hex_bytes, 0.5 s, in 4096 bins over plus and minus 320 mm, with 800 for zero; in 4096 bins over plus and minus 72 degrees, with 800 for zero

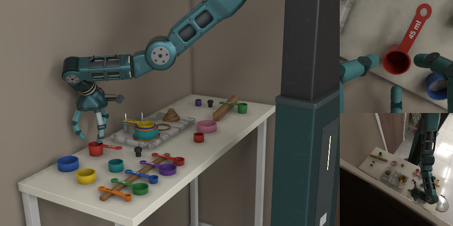R -260 522 1377, 0 100 0, -48 0 -88, 58, tips 0 -37 153, 32 19 152, -32 19 152. Base. Camera 590, -1 31 95, 100 3 0

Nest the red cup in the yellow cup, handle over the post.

8008018A0800800800A168008098007F77F97FF80A7FB800800800800
